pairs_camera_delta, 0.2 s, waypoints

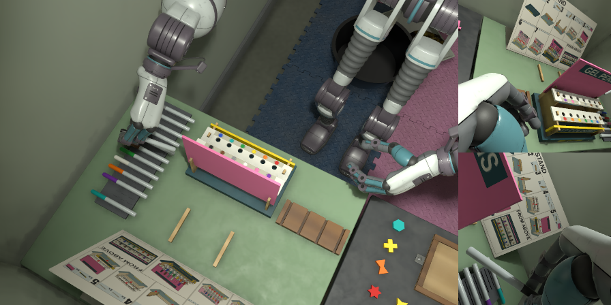R -235 -48 1056, -54 45 71, -5 82 -56, 6, tips 22 44 153, 30 70 154, 6 70 154. L 318 12 1050, -65 -38 66, 51 -86 0, 40, tips 21 -28 153, 30 -88 155, 6 -88 154. Camera 1147, -1 -37 -93

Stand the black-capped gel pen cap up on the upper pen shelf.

R: position x=+26 y=-15 z=-34 rotation rx=-1.1 ry=-8.7 rz=-1.0 grip=-6 thumb thumb_x=+2 thumb_y=+23 thumb_z=-8 index index_x=+0 index_y=-14 index_z=-5 middle middle_x=+1 middle_y=-7 middle_z=-3 | L: position x=+0 y=+0 z=+0 rotation rx=+0.0 ry=+0.1 rz=+0.0 grip=+1 thumb thumb_x=+0 thumb_y=+1 thumb_z=+0 index index_x=+0 index_y=+0 index_z=+0 middle middle_x=+0 middle_y=+0 middle_z=+0
